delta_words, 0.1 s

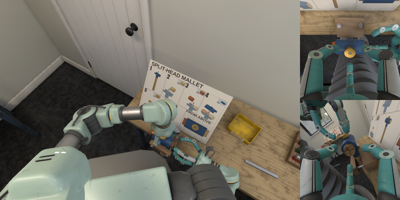R 78 853 222, -84 1 54, 28 86 42, 69, tips 0 -43 147, 37 21 146, -37 21 146. L 9 794 267, 0 100 0, 100 0 -6, 60, tips 0 38 147, 33 -19 147, -33 -19 147. Base. Camera 964, -5 87 49, 100 6 0

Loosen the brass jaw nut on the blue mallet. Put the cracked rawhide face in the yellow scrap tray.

R up 1 away 1 open 1t500500500i500500500m500500500 L left 1 up 1 near 1 ccw 4 open 1i500500500m500500500 B500500500
